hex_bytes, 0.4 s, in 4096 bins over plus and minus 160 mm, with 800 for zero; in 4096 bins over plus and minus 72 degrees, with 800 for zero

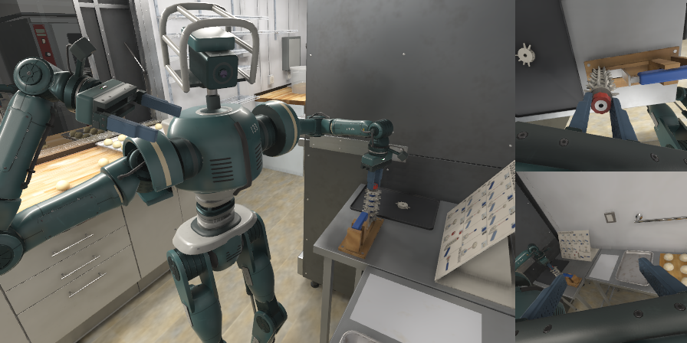R -171 124 510, 93 37 -5, -9 8 -99, 110. L 398 508 969, 0 100 0, -83 0 -55, 28. Base. Camera 677, -2 41 91, 100 5 0

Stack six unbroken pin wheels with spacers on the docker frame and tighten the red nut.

800800800800800800000800800800804803D54FFF800800800
